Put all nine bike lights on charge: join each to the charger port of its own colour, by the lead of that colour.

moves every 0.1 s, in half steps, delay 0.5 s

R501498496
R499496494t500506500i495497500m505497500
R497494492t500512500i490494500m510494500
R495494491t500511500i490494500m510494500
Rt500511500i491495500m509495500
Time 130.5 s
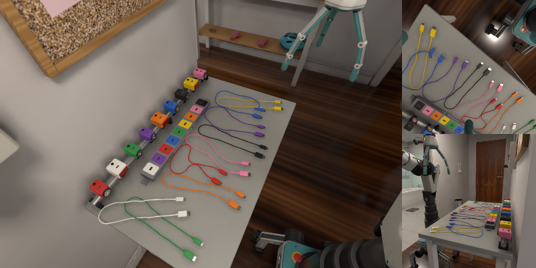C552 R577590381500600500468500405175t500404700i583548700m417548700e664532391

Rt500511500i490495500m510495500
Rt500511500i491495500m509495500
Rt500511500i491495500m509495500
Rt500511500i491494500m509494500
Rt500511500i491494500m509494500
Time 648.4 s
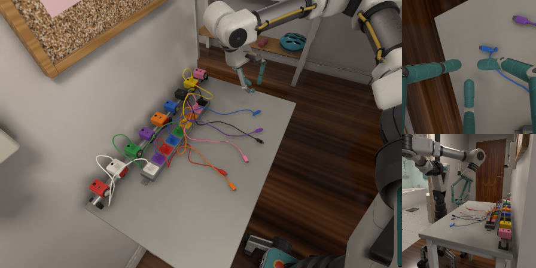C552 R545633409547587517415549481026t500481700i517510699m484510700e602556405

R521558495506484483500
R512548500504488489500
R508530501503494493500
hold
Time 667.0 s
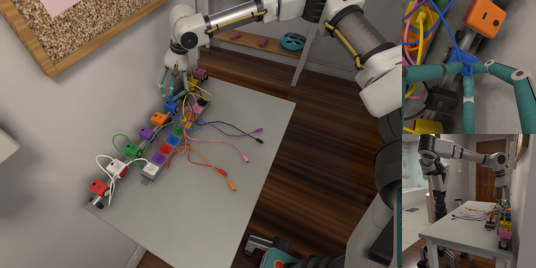C552 R464644409470595495417477550001t500486696i504500700m498500699e576558403

R501504496t500526490
R501504496m539478474
hold
hold
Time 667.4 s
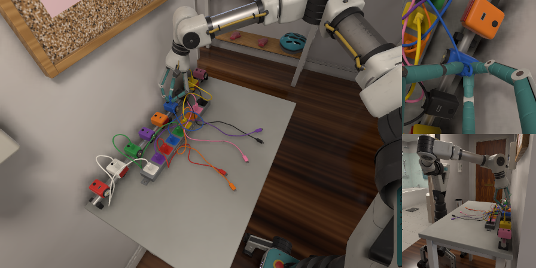C552 R464645409469595493417476551001t500486696i505500700m498500699e577559403

R501504496500496500500
R503506495500494500500
R503508495500500500500
R505510495500510498500
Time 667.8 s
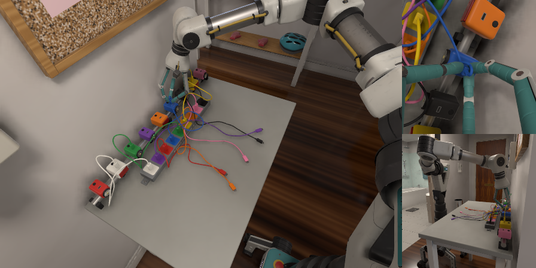C552 R464646409469595493417477551001t500486696i505500700m498500699e577559403

R505512495500508498500
R505514495500500498500
Re498502500
hold
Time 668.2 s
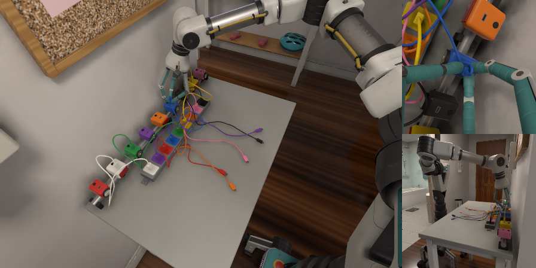C552 R464646409469595493416476550001t500486696i505500700m499501699e577559404

R504512497i457478473
hold
hold
hold
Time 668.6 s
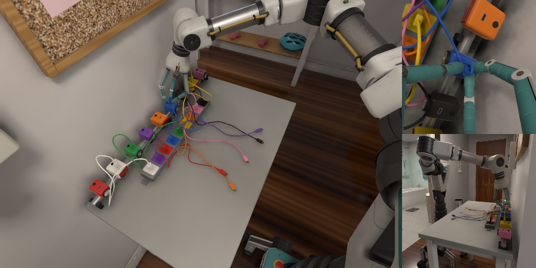C552 R464646409468595493418476552001t500487696i505500700m499501699e577560404

R504512499500496498500t500533485i448473463m547472464
R506516501500494498500t500535484i446472460m549471462
R506518501502502498500m549471461
R508522499502512498500i446471459
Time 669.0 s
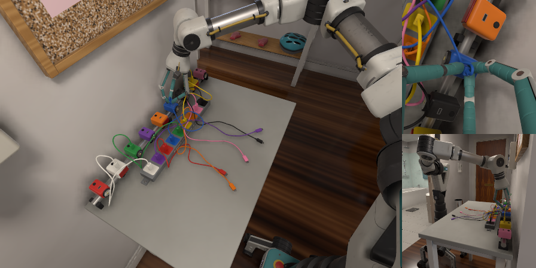C552 R464646409469595493417476551000t500487696i505500700m499501699e577559403

R508524499502504498500t500534484m549470461
R508528501500490498500
R508530501500494498500
R510532501499506496500
R510532501499508496500t500532486
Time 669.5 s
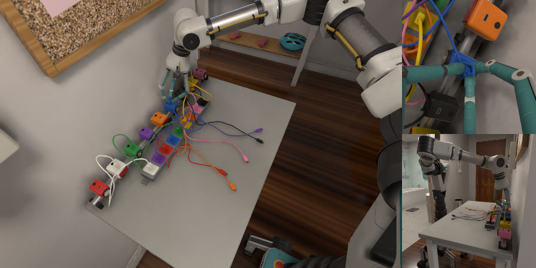C552 R464647409469595492417476550000t500488695i505501700m500502699e576559403

R508532501499500496500
R508532501
hold
hold
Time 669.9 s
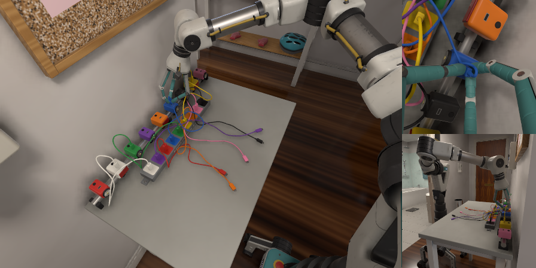C552 R464647409468594493417476550000t500490694i505502700m500503699e577560404

R510530501501496496500
R512530500501494496500
R514530500499500496500
R514530500499508496500
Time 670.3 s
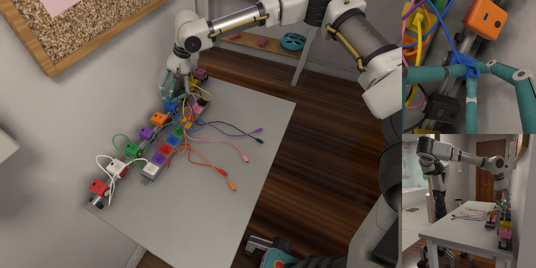C552 R464647409468594493418476552000t500491693i506502700m501504699e577560404

R514532500499506494500
R514534500501500494500e498504500
R512534500499496494500e494502499
Re496508501
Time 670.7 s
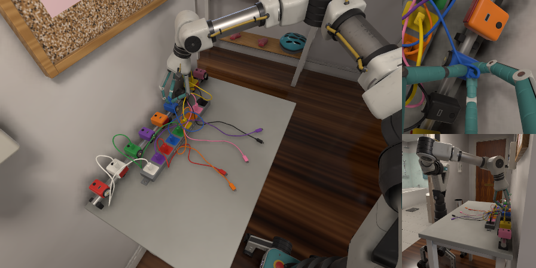C552 R464648409468594493417475550000t500491693i506503701m501504699e577561404

hold
hold
Rt500528488
hold
